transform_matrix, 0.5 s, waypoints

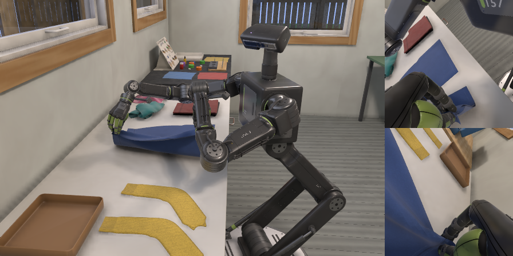R 665 -207 910, 30 2 -95, 31 94 12, 2, tips 15 34 125, 21 49 125, 9 51 127, -13 48 122, -27 49 109. L 287 -12 973, 1 7 -100, 30 95 7, 0, tips 10 -43 124, 19 -54 125, 3 -56 125, -13 -50 122, -28 -51 109. Base. Camera 588 1320 1534, -17 -91 -38, -98 18 0
right matrix: -0.902 0.309 0.302 0.665 0.330 0.944 0.020 -0.207 -0.279 0.118 -0.953 0.910; gripper: 0.002; thumb: 0.015 0.034 0.125; index: 0.021 0.049 0.125; middle: 0.009 0.051 0.127; ring: -0.013 0.048 0.122; little: -0.027 0.049 0.109
left matrix: -0.953 0.303 0.009 0.287 0.303 0.951 0.066 -0.012 0.012 0.065 -0.998 0.973; gripper: 0.000; thumb: 0.010 -0.043 0.124; index: 0.019 -0.054 0.125; middle: 0.003 -0.056 0.125; ring: -0.013 -0.050 0.122; little: -0.028 -0.051 0.109
base: 0.000 0.000 0.000

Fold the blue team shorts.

right matrix: -0.897 0.304 0.321 0.659 0.333 0.942 0.037 -0.225 -0.291 0.140 -0.946 0.923; gripper: 0.000; thumb: 0.019 0.072 0.105; index: 0.019 0.029 0.115; middle: 0.005 0.038 0.119; ring: -0.012 0.047 0.122; little: -0.027 0.050 0.109
left matrix: -0.953 0.303 0.011 0.277 0.303 0.950 0.075 -0.043 0.012 0.075 -0.997 0.993; thumb: 0.020 -0.077 0.105; index: 0.020 -0.035 0.116; middle: 0.005 -0.044 0.120; ring: -0.012 -0.049 0.122; little: -0.028 -0.050 0.109
